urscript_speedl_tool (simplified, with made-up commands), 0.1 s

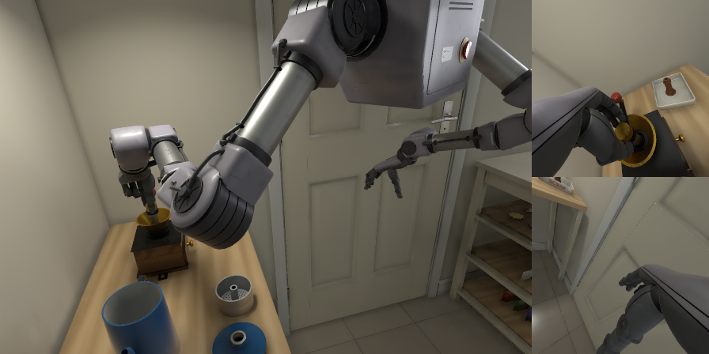R 377 510 968, 0 100 0, -69 0 72, 96, tips 15 -12 123, 26 105 124, 5 106 125, -16 106 122, -40 102 103. L -334 378 718, 0 100 -1, 46 -1 -89, 34, tips 15 -22 124, 23 -71 125, 5 -71 125, -11 -40 66, -27 -38 59. Base. Camera 1360, -3 41 91, 100 7 0

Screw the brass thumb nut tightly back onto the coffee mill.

right: speedl(in_tool([0.000, 0.000, 0.000, 0.00, 0.00, 0.00]), a=5)
right: rq_move(0)
right: set_thumb([0.000, 0.000, 0.000])
right: set_index([0.000, 0.000, 0.000])
right: set_middle([0.000, 0.000, 0.000])
right: set_ring([0.000, 0.000, 0.000])
right: set_little([0.000, 0.000, 0.000])
left: speedl(in_tool([-0.002, -0.002, -0.005, 0.03, 0.03, -1.95]), a=5)
left: rq_move(166)
left: set_thumb([0.000, 0.000, 0.000])
left: set_index([0.000, 0.000, 0.000])
left: set_middle([0.000, 0.000, 0.000])
left: set_ring([0.000, 0.000, 0.000])
left: set_little([0.000, 0.000, 0.000])
set_base([0.000, 0.000, 0.00])
